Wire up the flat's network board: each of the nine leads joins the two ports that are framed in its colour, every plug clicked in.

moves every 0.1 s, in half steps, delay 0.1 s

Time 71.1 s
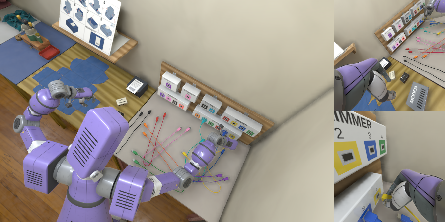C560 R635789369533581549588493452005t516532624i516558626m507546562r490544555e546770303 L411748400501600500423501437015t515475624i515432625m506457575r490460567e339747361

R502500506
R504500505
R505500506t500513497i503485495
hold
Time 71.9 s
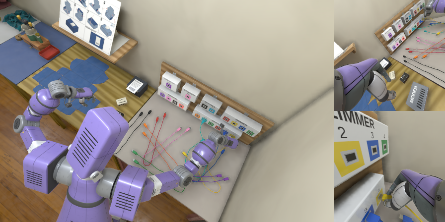C560 R636789370533581548588493452004t514532625i517557626m507545563r490544555e547768305 L411748400501600500423501437015t515475624i515432625m506457575r490460567e339747361

Rt503524491i504475488
Rt503526490i503473486
Rt504527489i506472486
R500500503t504530487i506469484
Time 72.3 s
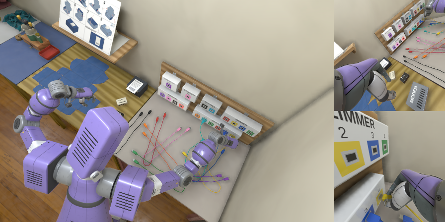C560 R636789370533581549588493452004t514532624i516557626m507545563r490544555e547768305 L411748400501600500423501437015t515475624i515432625m506457575r490460567e339747361

R500500507t505532486i507467482
R501500512t505533485
R501502514i507466481
R502502519
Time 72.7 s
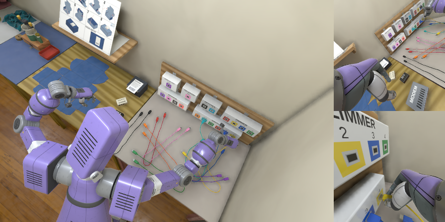C560 R636789370533581548587493452003t514533624i516557626m507545563r490544555e547768306 L411748400501600500423501437015t515475624i515432625m506457575r490460567e339747361

R503502520
R503500520
hold
R502500516
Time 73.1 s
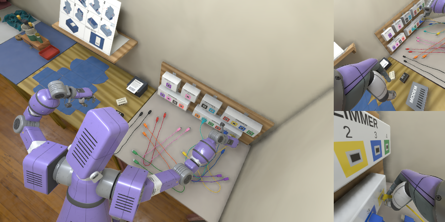C560 R636789371533581548587493452003t513533624i516558626m507545563r490544555e547767307 L411748400501600500423501437015t515475624i515432625m506457575r490460567e340747361

Ri507466482
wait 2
R499502508t503517495i503481493
R495502504t501500500i500499500
R496502501t500499500i500500499
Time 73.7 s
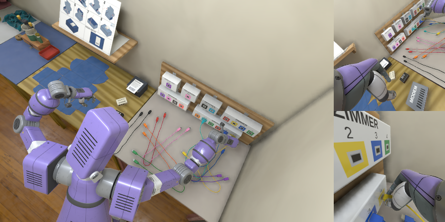C560 R636789372533581548587493452004t512533624i515560627m507545563r490544555e546767307 L411748400501600500423501436015t515475624i515432625m506457575r490460567e339747361

Rt500498500i500500499
R495506494510502497500t500498500i500500499
R489510486521504494500t500497500i500501500
R487512480524506492500t501494500i499506499m500498503r500498504
